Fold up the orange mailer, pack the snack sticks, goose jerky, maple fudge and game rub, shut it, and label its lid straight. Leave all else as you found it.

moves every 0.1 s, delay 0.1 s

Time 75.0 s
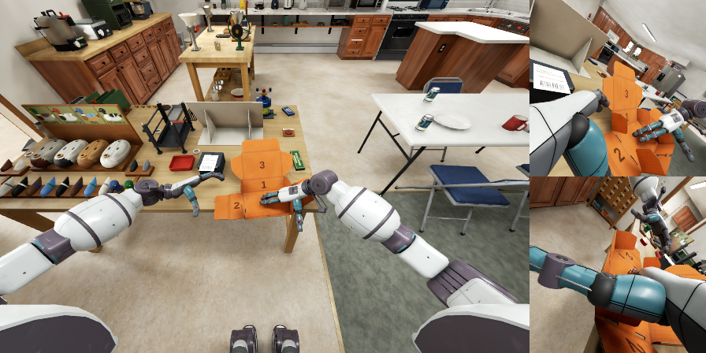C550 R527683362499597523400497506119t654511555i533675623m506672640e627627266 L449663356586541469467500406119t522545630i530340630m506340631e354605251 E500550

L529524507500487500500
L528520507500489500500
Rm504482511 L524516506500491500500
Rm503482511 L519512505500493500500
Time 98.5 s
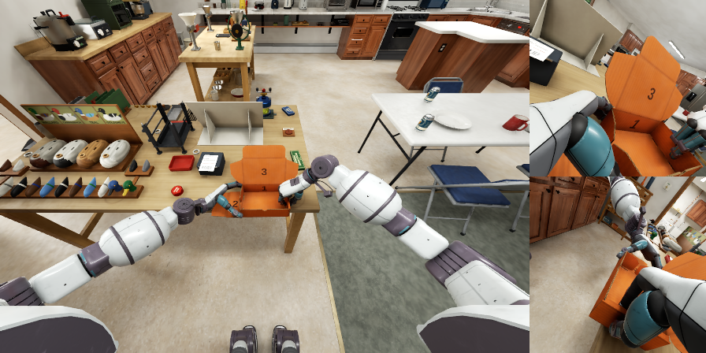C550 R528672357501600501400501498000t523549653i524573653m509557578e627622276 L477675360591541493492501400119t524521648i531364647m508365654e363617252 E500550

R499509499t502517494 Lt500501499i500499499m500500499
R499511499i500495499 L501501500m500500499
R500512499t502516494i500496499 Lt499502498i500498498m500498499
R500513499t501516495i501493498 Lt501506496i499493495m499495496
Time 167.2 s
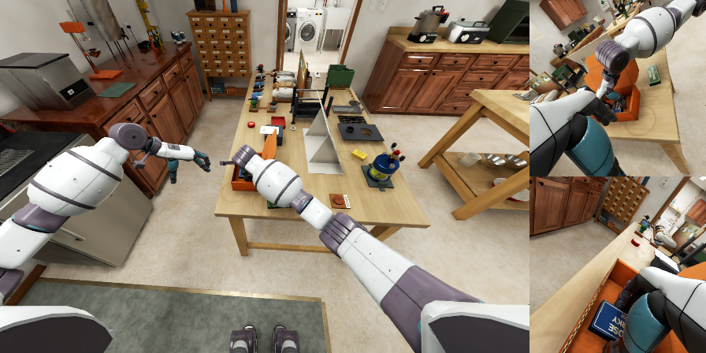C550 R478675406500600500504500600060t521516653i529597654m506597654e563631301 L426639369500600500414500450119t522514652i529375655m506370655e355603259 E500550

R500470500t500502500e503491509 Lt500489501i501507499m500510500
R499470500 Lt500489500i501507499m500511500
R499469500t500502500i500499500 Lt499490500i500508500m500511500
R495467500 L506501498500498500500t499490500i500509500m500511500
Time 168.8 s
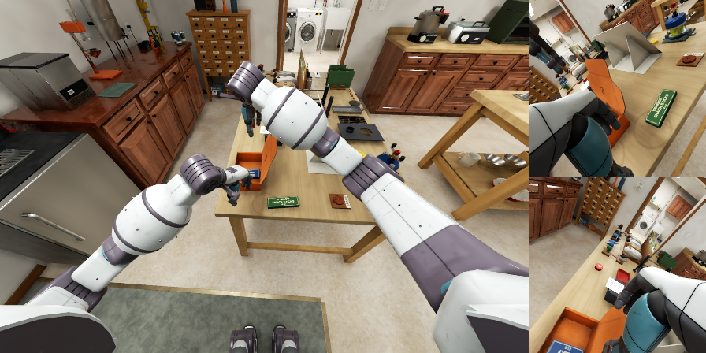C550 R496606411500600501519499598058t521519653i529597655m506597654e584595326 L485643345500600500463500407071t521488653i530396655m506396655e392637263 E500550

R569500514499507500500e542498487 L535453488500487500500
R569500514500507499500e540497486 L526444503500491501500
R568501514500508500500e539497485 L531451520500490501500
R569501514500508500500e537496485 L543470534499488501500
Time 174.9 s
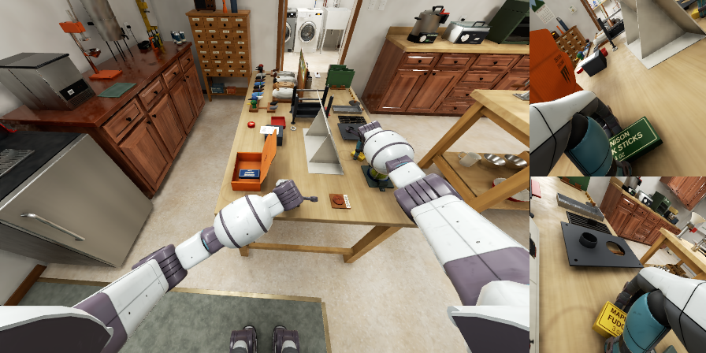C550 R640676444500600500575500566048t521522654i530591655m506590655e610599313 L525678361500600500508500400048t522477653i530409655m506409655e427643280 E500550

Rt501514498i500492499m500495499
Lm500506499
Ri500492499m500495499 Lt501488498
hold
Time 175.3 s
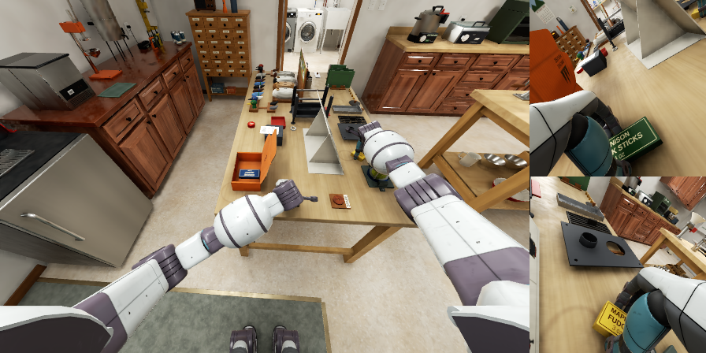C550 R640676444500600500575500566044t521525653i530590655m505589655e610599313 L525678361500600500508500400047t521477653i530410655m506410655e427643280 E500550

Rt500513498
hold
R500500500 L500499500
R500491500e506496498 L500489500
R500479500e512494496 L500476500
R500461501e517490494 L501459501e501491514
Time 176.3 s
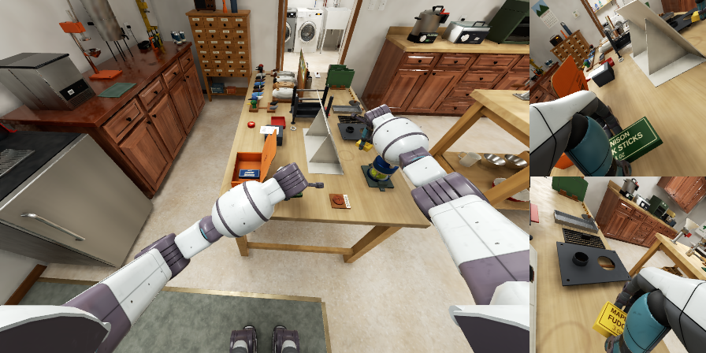C550 R640654445500600500575500566044t521525653i530589655m505589655e619595310 L525654361500600500508500400047t522477653i530410655m506410655e428639287 E500550

R474449482 L486438494e500485521
R462456473 L468457485e481492506
R456461469 L450477479e461498489
R453462467 L436495479e445501475
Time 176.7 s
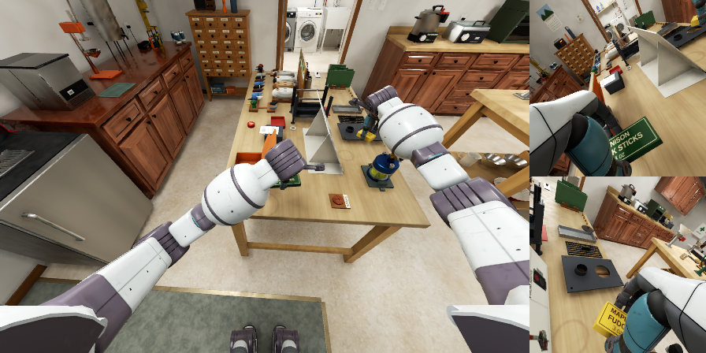C550 R627633435500600501575499566044t521525653i530589655m505589655e628593303 L513633356500600500508500400047t522477653i530410655m506410655e422634291 E500550

R452462468 L433503485e440499470
R453462468 L434511499e440495469
R454465468 L437516513e444491470
R455464468 L441519525e450487474
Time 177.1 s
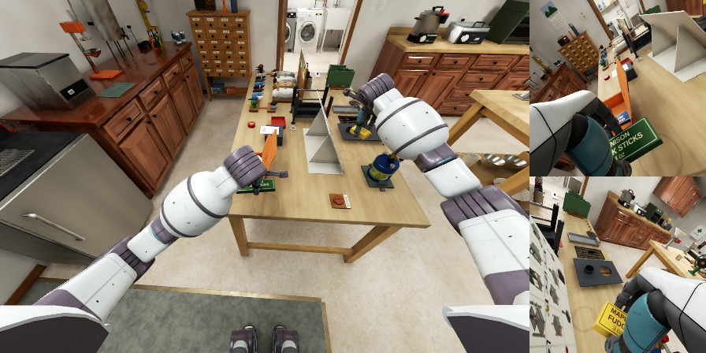C550 R609617422500600501575499566044t521525653i530589655m505589655e632594299 L488636355500600500508500400047t522477653i530410655m506410655e399632279 E500550

R455464469 L443521528e455486477
R454464468 L443516522e457484477
R454465469 L443509512e457483474
R458466471 L452499501e462483476
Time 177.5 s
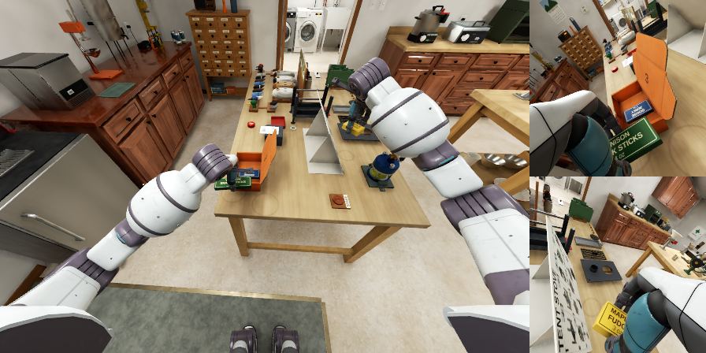C550 R591603408500600501575499566044t521525653i530589655m505589655e631593301 L465642363500600500508500400047t522477653i530411655m506410655e381626269 E500550

R462470475e498483513 L463496492
R467475478e513459512 L476495491
R471474480e522441511 L489495496
R480482484e517450507
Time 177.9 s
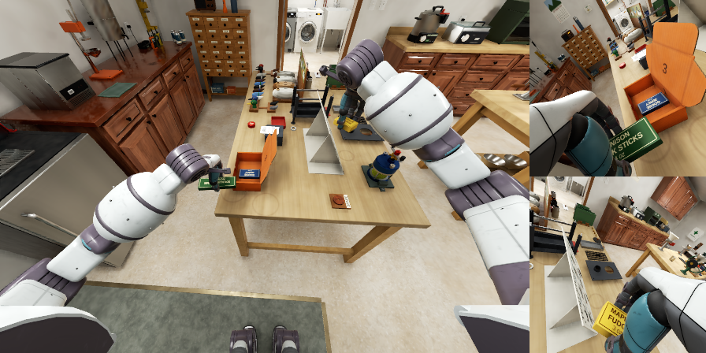C550 R577592399501600501575498566044t521525653i530589655m505589655e635580306 L453640361500600501508501400047t522477653i530411655m506410655e372621263 E500550

R489493492e508475504
hold
R500500501
hold
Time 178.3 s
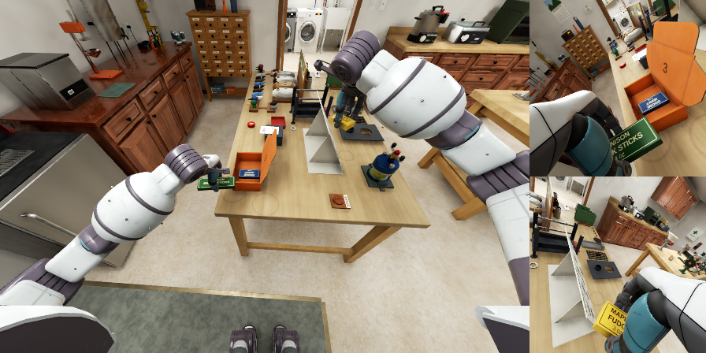C550 R574590397500600500575500566044t521525653i530589655m505589655e636573306 L454641360500600500508500400047t522477653i530411655m506410655e372621263 E500550

hold
hold
R500500499
R499500499
hold
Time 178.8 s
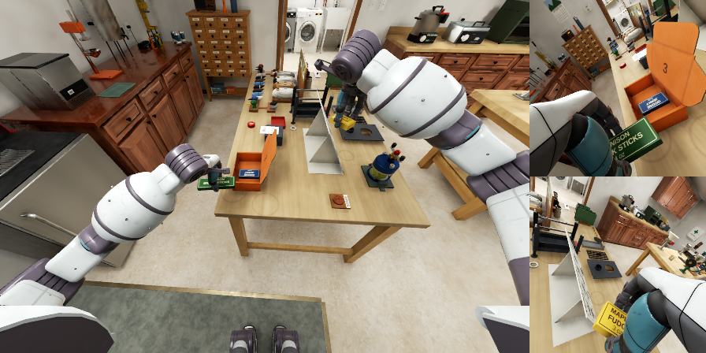C550 R574590396500600500575500566044t521525653i530589655m505589655e636573306 L454640361500600500508500400047t522477653i530411655m506410655e372621263 E500550

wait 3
B500501499
B500502498
B500504497
B500505496
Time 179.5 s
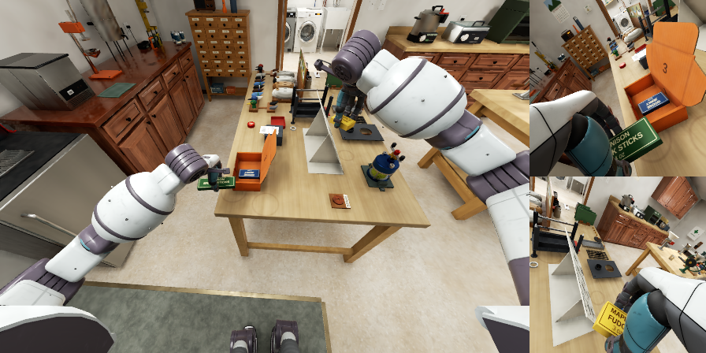C550 R574590396500600500575500566044t521525653i530589655m505589655e636573306 L454640361500600500508500400047t522477653i530411655m506410655e372621263 E500550

B500507495
B500508494
B500509493
B500510492
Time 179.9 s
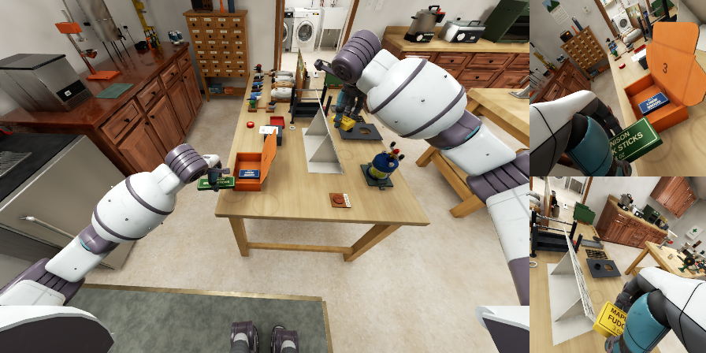C550 R574590396500600500575500566044t521525653i530589655m505589655e636573306 L454640361500600500508500400047t522477653i530411655m506410655e372621263 E500550

B500512491
B499513490
B499514489
B500516488
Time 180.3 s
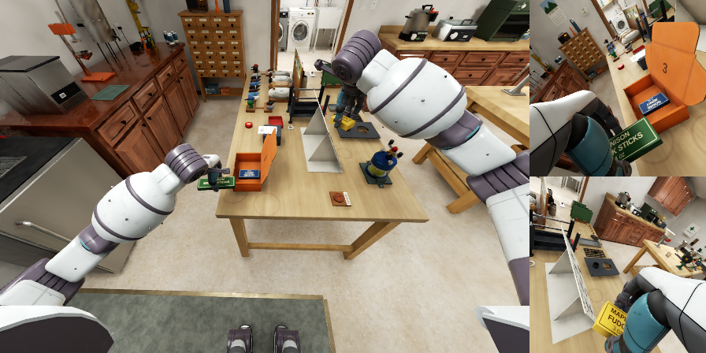C550 R574590396500600500575500566044t521525653i530589655m505589655e636573306 L454641360500600500508500400047t522477653i530411655m506410655e372621263 E500550

B500517487
B500518486
B500519485
Rt502512498i499492498m501495498 B500521484
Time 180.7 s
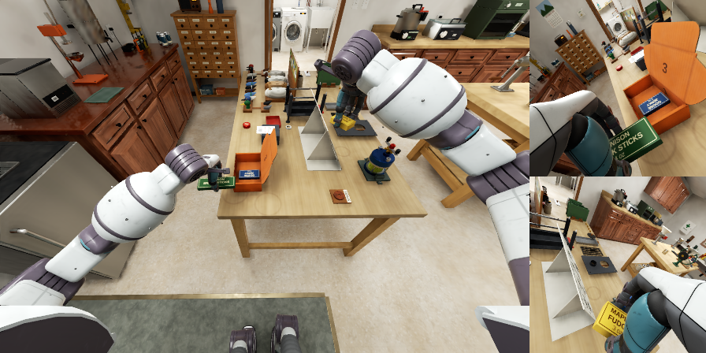C550 R574590396500600500575500566044t521525653i530589655m505589655e636573306 L454641361500600500508500400047t522477653i530411655m506410655e371621264 E500550

B500522483
B500523483
B500524482
B499525481
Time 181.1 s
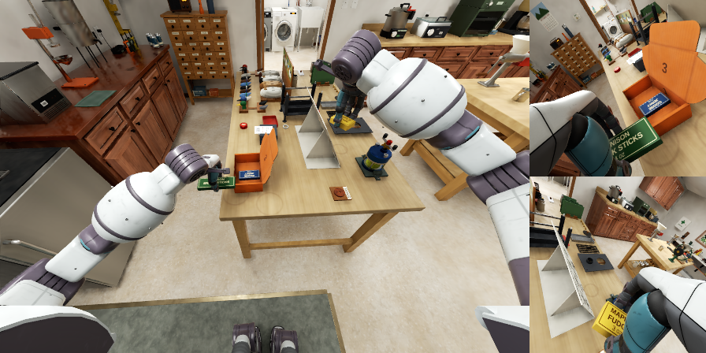C550 R574590396500600500575500566044t522524653i530589654m506588654e636573306 L454640361500600500508500400047t522477653i530411655m506410655e371621264 E500550

B499526479
B500527479
B500528478
B500529478
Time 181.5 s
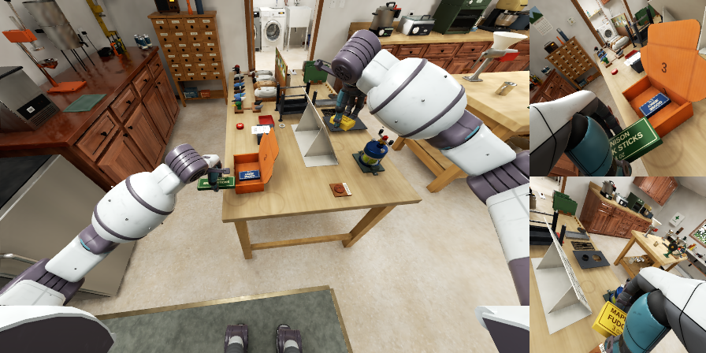C550 R574590396500600500575500566044t522524653i530589654m506588654e635573306 L454640361500600500508500400047t522477653i530411655m506410655e371621264 E500550

B500531476
B500532476
B500533475
B500533475
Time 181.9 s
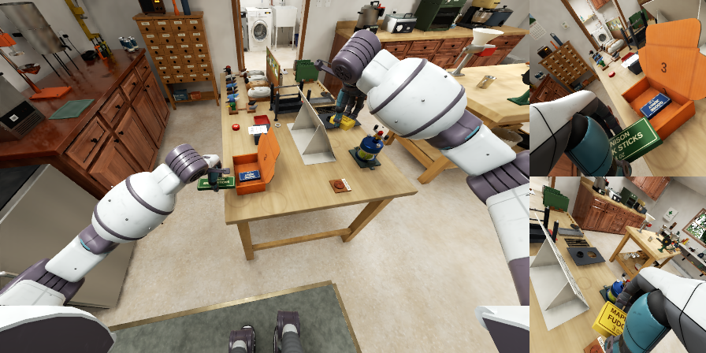C550 R574590396500600500575500566044t522524653i530589654m506588654e635573305 L454640361500600500508500400047t522477653i530411655m506410655e371621264 E500550

B500534473
B500535473
B500536472
Rt500513498i500493499m500496499 B500536472
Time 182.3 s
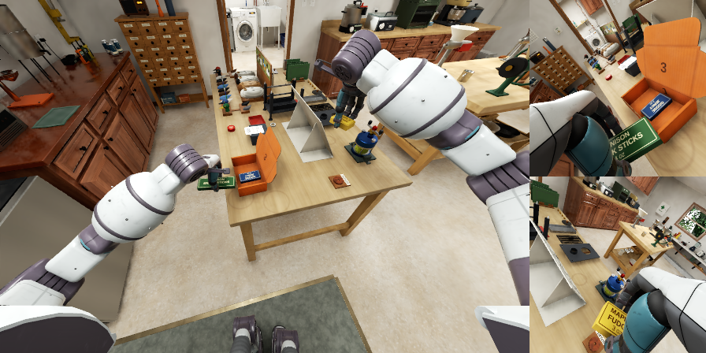C550 R574590396500600500575500566044t522524653i530589654m506588654e635573305 L454640361500600500508500400047t522477653i530411655m506410655e371621264 E500550

B500537471
B500538471
B500539470
B500540469
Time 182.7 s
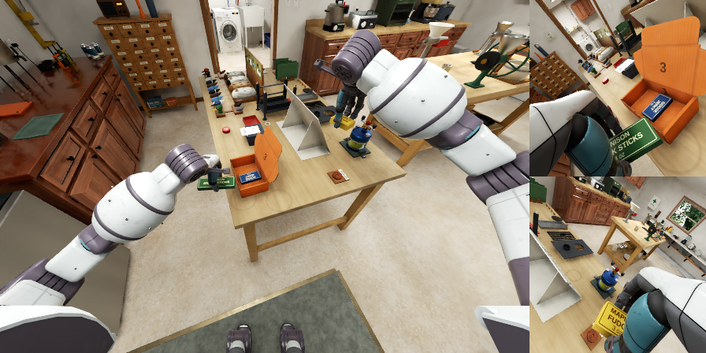C550 R574590396500600500575500566044t521524653i530589655m506588654e635573305 L454640361500600500508500400047t522477653i530411655m506410655e371621265 E500550

B500540469
B501541469
B501541469
B500542468
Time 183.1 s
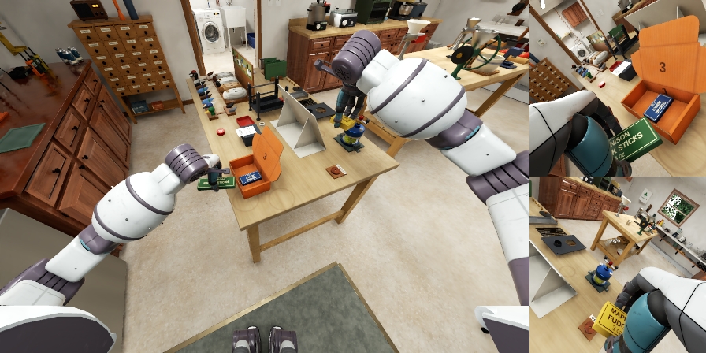C550 R574590396500600500575500566044t521524653i530589655m506588654e635573305 L454640361500600500508500400047t522477653i530411655m506410655e370621265 E500550

B500542467
B500543467
B500543466
B500544466
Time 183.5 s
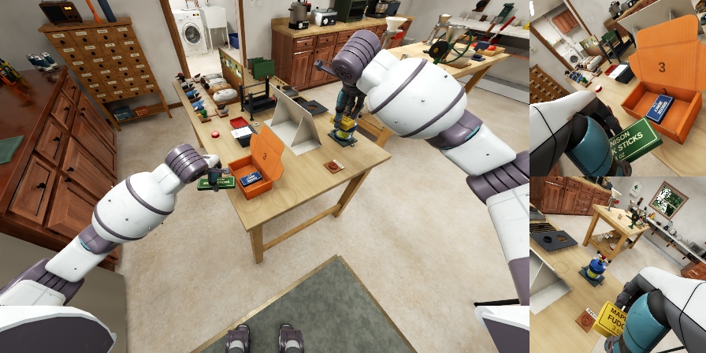C550 R574590396500600500575500566044t521524653i530589655m506588654e635573305 L454640361500600500508500400047t522477653i530411655m506410655e370621265 E500550

B501544466
B501544466
B500544466
B500545466
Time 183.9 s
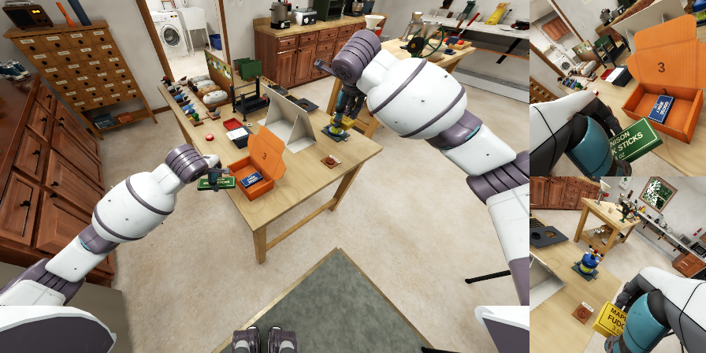C550 R574590396500600500575500566044t521524653i530589655m506588654e635573305 L454641361500600500508500400047t522477653i530411655m506410655e371621265 E500550

B500545466
B501545465
B500545465
B500545465
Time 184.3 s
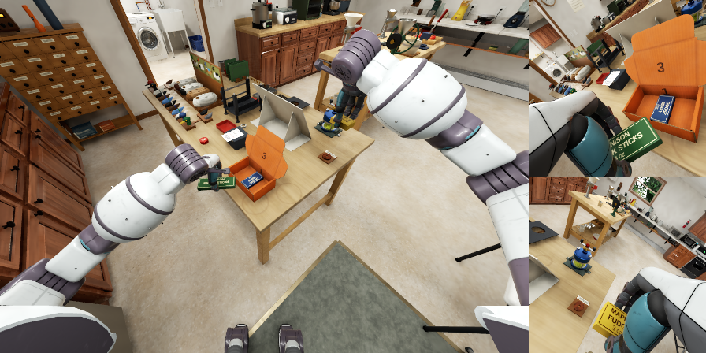C550 R574590396500600500575500566044t521524653i530589655m506588654e635573305 L454640361500600500508500400047t522477653i530411655m506410655e371621265 E500550

B500545466
B501545465
B501545465
B500545465
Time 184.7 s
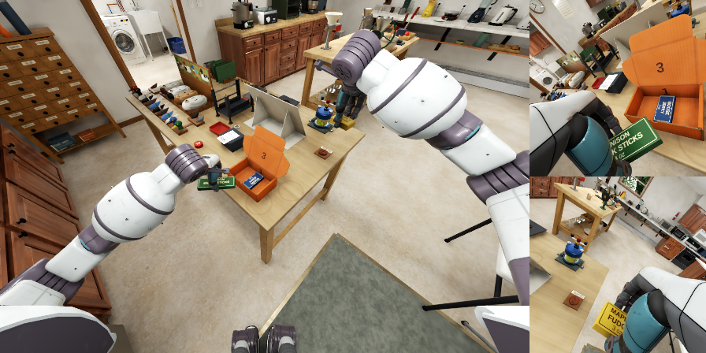C550 R574590396500600500575500566044t521524653i530589655m506588654e635573305 L454640361500600500508500400047t522477653i530411655m506410655e370621265 E500550

B500545466
B500544466
B501544466
B500544466
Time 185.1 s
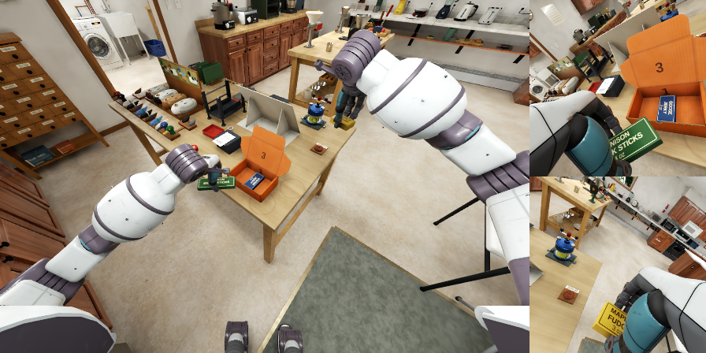C550 R574590396500600500575500566044t521524653i530589655m506588654e635573305 L454640361500600500508500400047t522477653i530411655m506410655e371621265 E500550

B500544466
B500543467
B501543467
B501542467
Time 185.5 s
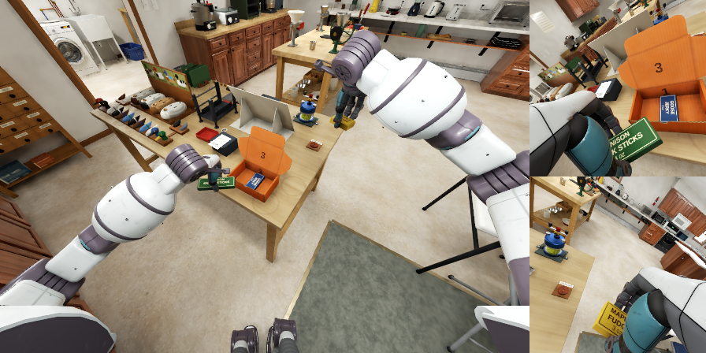C550 R574590396500600500575500566044t521524653i530589655m506588654e635573305 L454640361500600500508500400047t522477653i530411655m506410655e371621265 E500550

B500542467
B500542468
B500541469
B500540469
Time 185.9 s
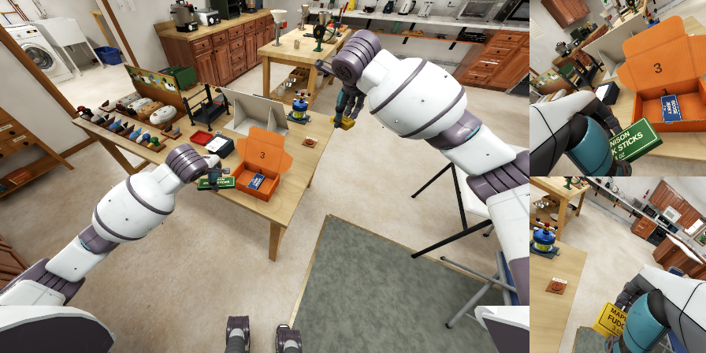C550 R574590396500600500575500566044t521524653i530589655m506588654e635573305 L454641361500600500508500400047t522477653i530411655m506410655e370621265 E500550

B500540469
B500539470
B500539470
B500538471
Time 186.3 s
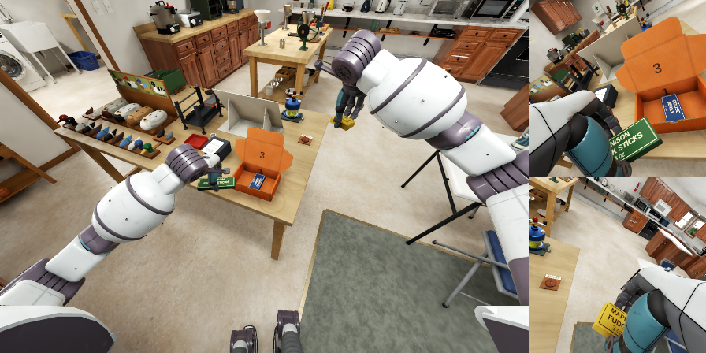C550 R574590396500600500575500566044t521524653i530589655m506588654e635573305 L454641361500600500508500400047t522477653i530411655m506410655e371621264 E500550

B500537471
B500536472
B500535473
R501500500 B500535474
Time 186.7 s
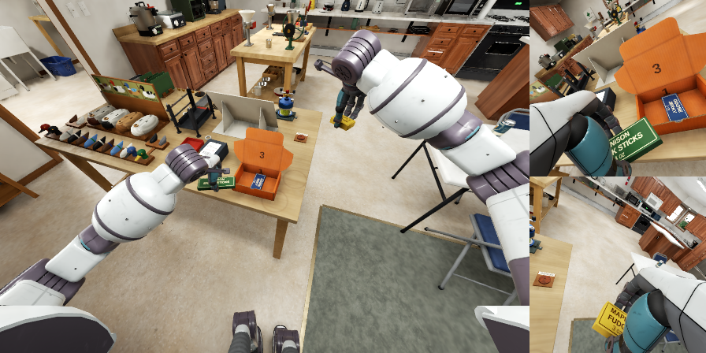C550 R574590396500600500575500566044t521524653i530589655m506588654e635573305 L454640361500600500508500400047t522477653i530411655m506410655e371621264 E500550

B500534474
B500533474
B500532475
B500531476
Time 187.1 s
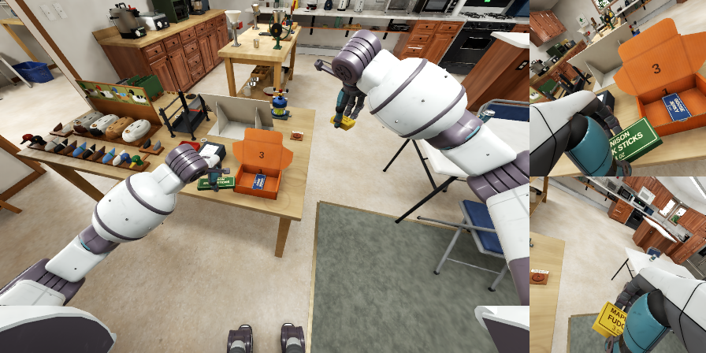C550 R574590396500600500575500566044t521524653i530589655m506588654e636573305 L454641361500600500508500400047t522477653i530411655m506410655e371621264 E500550

B500530477
B500529478
B500528479
B500526480
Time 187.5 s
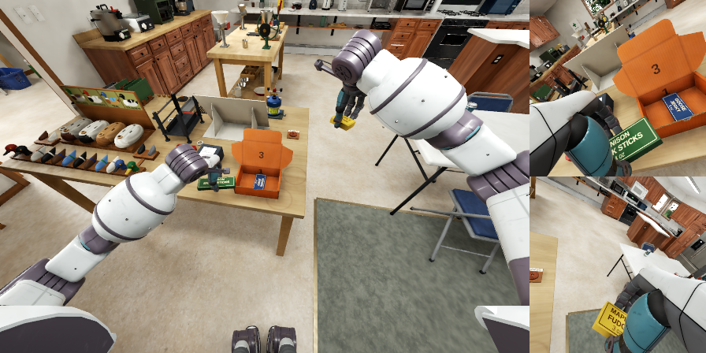C550 R574590396500600500575500566044t521524653i530589655m506588654e636573305 L454640361500600500508500400047t522477653i530411655m506410655e371621264 E500550

B500525480
B500524481
B500524482
B500523483
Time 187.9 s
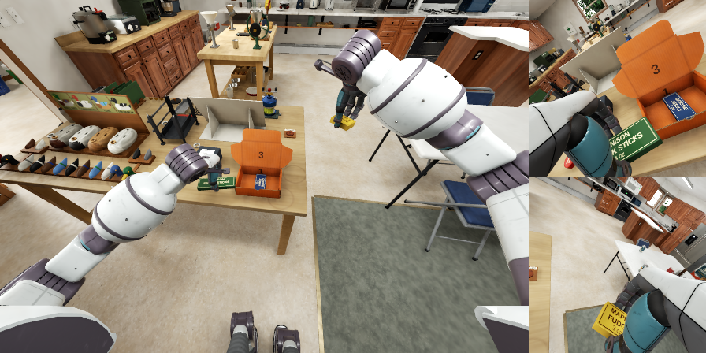C550 R574590396500600500575500566044t521524653i530589655m506588654e636573306 L454640361500600500508500400047t522477653i530411655m506410655e371621264 E500550

B500521484
B500520484
B500519485
B499517486
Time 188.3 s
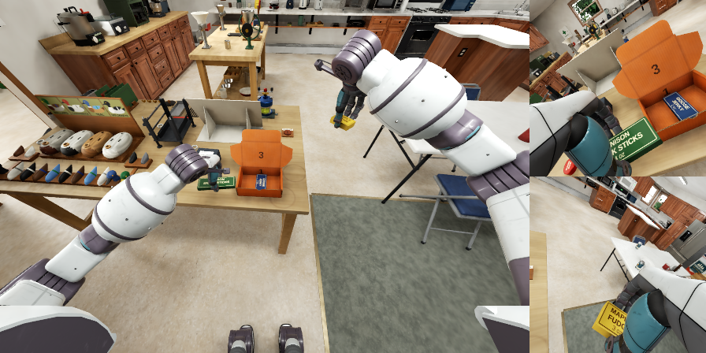C550 R574590396500600500575500566044t521524653i530589655m506588654e636573306 L454641361500600500508500400047t522477653i530411655m506410655e372621264 E500550

B499516488
Lt500487498m500504499 B500515489
B500514490
B500512490
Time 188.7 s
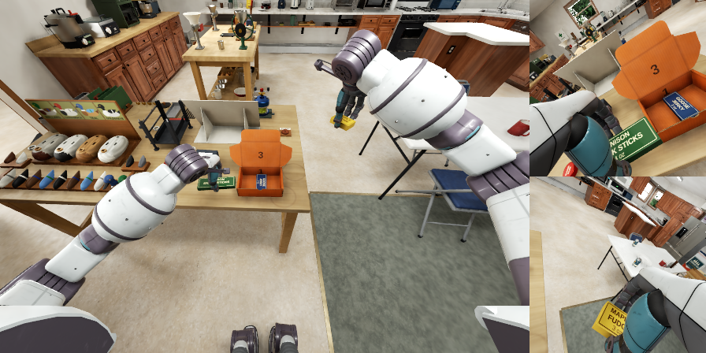C550 R574590396500600500575500566044t521524653i530589655m506588654e636573306 L454640361500600500508500400047t521477653i530410655m506410655e372621264 E500550

Rt499512498 B500511491
B500510492
B500508494
B500507495
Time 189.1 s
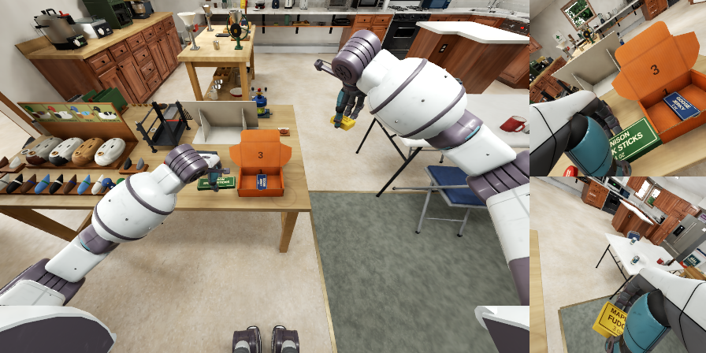C550 R574590396500600500575500566044t520525653i530589655m506589654e636573306 L454641361500600500508500400047t521477653i530410655m506410655e372621263 E500550

B500506496
B500505496
hold
B500501499
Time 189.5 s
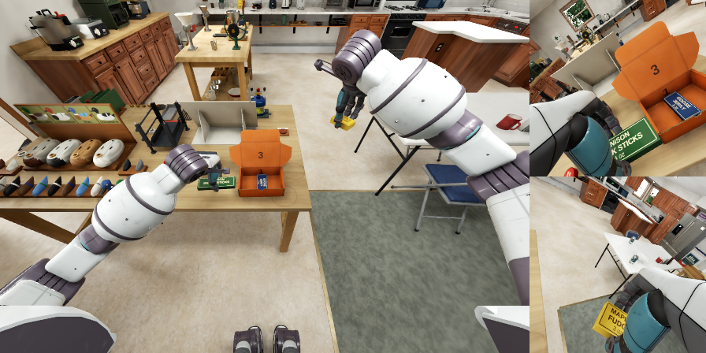C550 R574590396500600500575500566044t520525653i530589655m506589654e637573306 L454641361500600500508500400047t521477653i530410655m506410655e372621263 E500550

Rt501512498
hold
hold
hold
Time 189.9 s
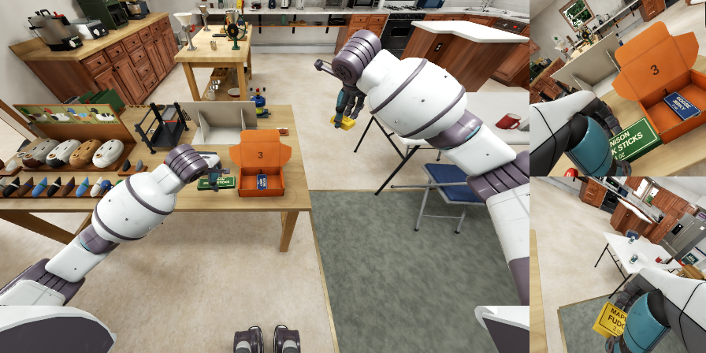C550 R574590396500600500575500566044t520525653i530589655m506589654e636573306 L454640361500600500508500400047t521477653i530410655m506410655e372621263 E500550

R497509495500494500500e509496493 L510502505
R495521490500488500500e518494484 L521505510500501500500
R493537484500480500500e524500474 L536510517
R491546480500474501500e526508467 L546512523500502500500
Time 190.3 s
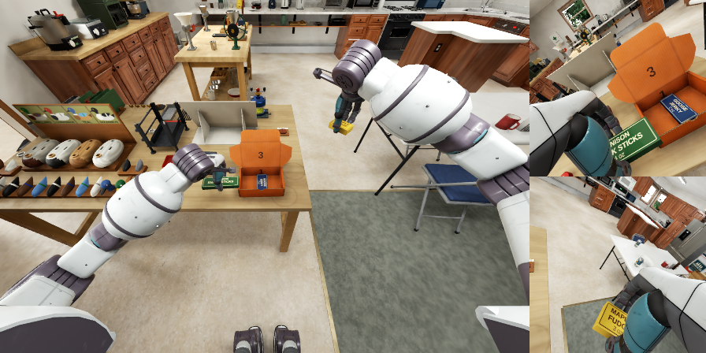C550 R573597393501600500565499576044t520525653i530589655m506589654e642572301 L461643364500600500507500400047t521477653i530410655m506410655e379625268 E500550

R488554476500470501500e527512461 L556516527500502500500
R487555475500469501500t502512498e526511460 L560516529501502500500
R486554475500469501500e523508462 L559514529501502500500
R487554475500470501500e520509464 L554515526501502500500
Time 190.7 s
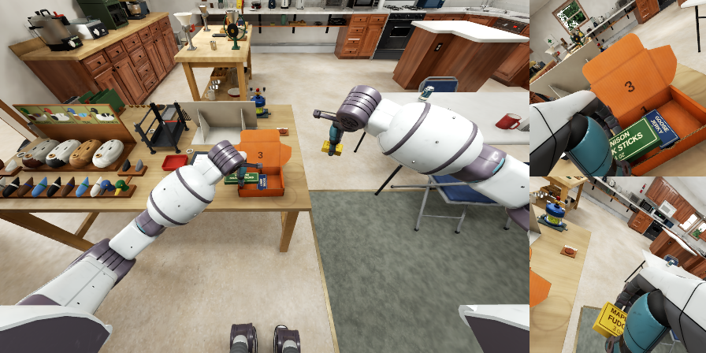C550 R567619384501600500528500596044t521525653i530589655m506589654e651577287 L483649376500600499504499400047t521477653i530410655m506410655e398631282 E500550

R489547478500473502500e515512468 L545513522501502500500
R491537482501478502500 L536510518
R494521490501487502500 L520505511
R497508496 L508502503
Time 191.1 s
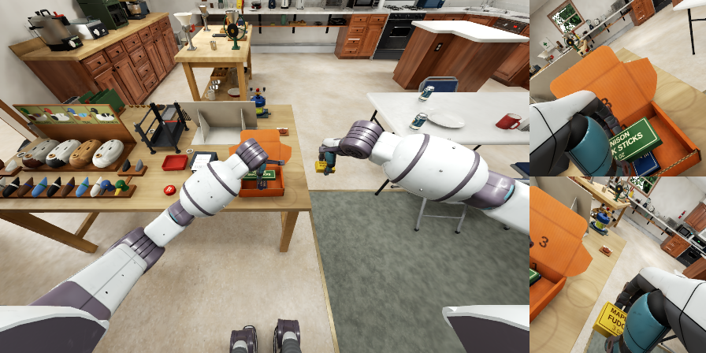C550 R564634377500600500498500600044t521525653i530589655m506589654e655580277 L498653383500600500503500400047t521477653i530410655m506410655e412632289 E500550

hold
hold
L499500500
hold
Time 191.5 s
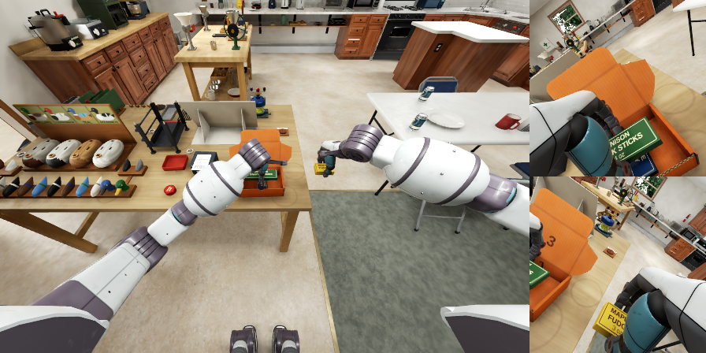C550 R564634377500600500497500600044t521525653i530589655m506589654e656580277 L499654383500600500503500400047t521477653i530410655m506410655e412632289 E500550

hold
R501500500
hold
hold
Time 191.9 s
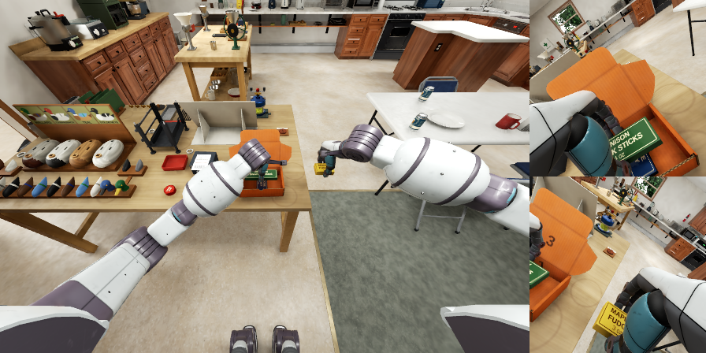C550 R564634377500600500498500600044t521525653i530589655m506589654e656580277 L499654383500600500503500400047t521477653i530410655m506410655e412632289 E500550

Lt502487498i499508498
hold
hold
L500511504
L499524508
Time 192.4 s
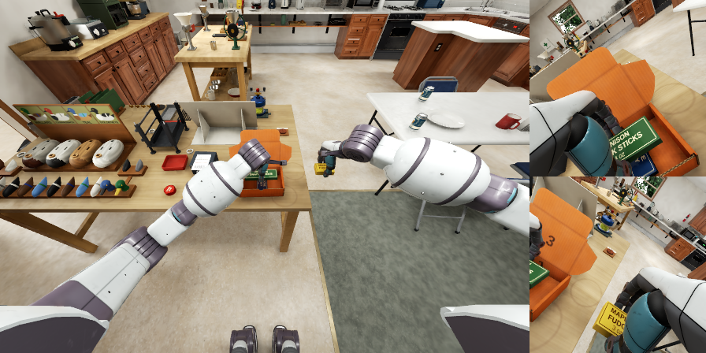C550 R564634377500600500498500600044t521525653i530589655m506589654e656580277 L499654383500600500503500400047t522477653i529410655m506410655e412632289 E500550

L499534507
R500500501 L499534504
L500528501e499504493
L500521500
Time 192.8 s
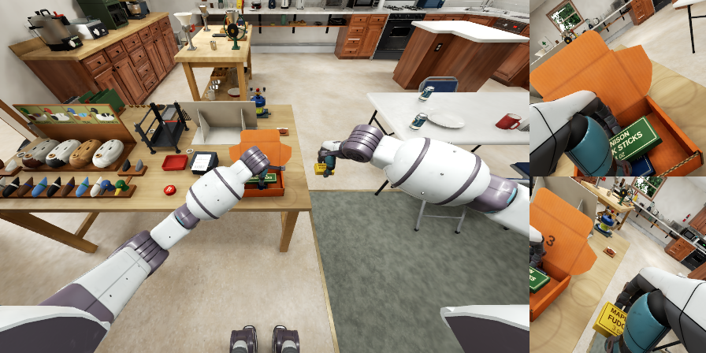C550 R564634377500600500498500600044t521525653i530589655m506589654e656580277 L498667386500600500503500400047t522477653i529410655m506410655e413635285 E500550

L499513500
L500511499
hold
hold
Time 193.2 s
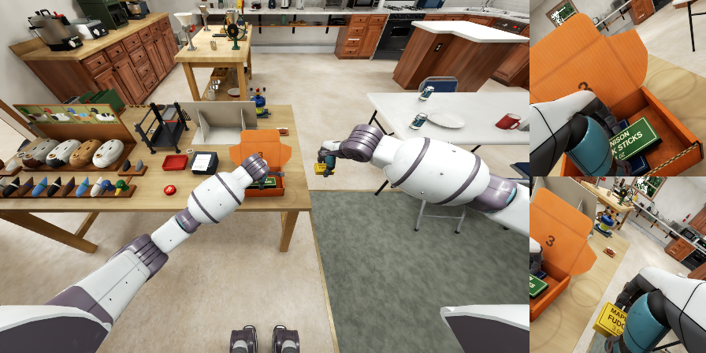C550 R564634377500600500498500600044t521525653i530589655m506589654e656580277 L498672386500600500503500400047t522477653i529410655m506410655e413636284 E500550

L500500500
Lt500487498
hold
Lt500494499i500504499m500502499
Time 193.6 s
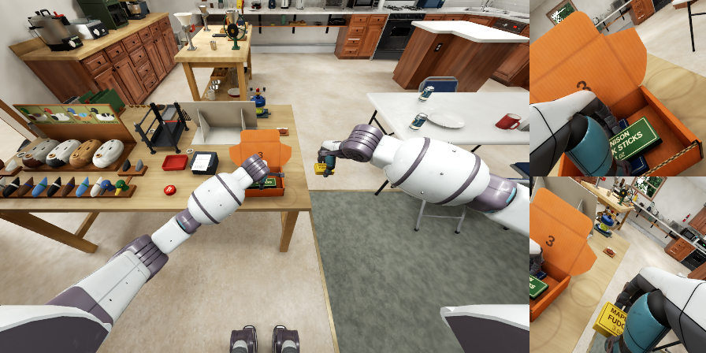C550 R564634377500600500498500600044t521525653i530589655m506589654e656580277 L498673386500600500503500400047t522477653i529410655m506410655e413636284 E500550

Lt501500500i500501500m500501500
Lt500501500i500499500m500499500
hold
Lt500501500i500499500m500499500
Li500499500m500499500
Lt500503500i500497500m500496500
Lm500497500
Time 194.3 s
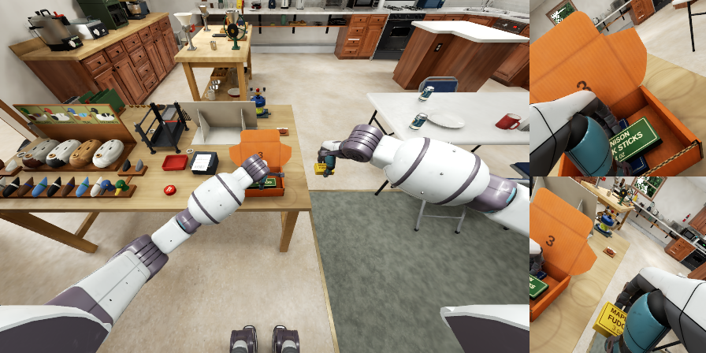C550 R564634377500600500498500600044t521525653i530589655m506589654e656580277 L498673386500600500503500400053t522480653i529407655m506407655e413636284 E500550

Lt500501500i500497500m500497500
Lt500499500
hold
Lt500498500
hold
Lt499499500
Li501500500
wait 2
L500489500
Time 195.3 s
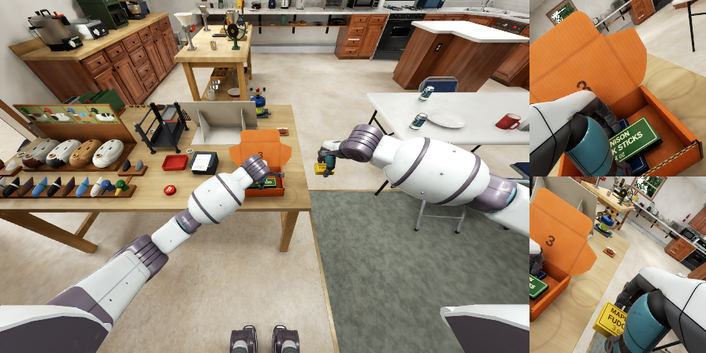C550 R564634377500600500498500600044t521525653i530589655m506589654e656580277 L498673386500600500503500400055t521480653i530404655m506404655e413636284 E500550

L500479500
L500471501
R499500500 L500471498
R490503501 L500469493
